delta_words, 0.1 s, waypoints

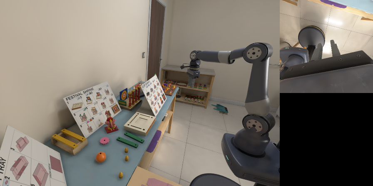R 404 326 957, 0 100 0, -9 0 100, 28. Base. Camera 632, 1 39 92, 100 -3 0

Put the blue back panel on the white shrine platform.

R tipaway 0 B621493477
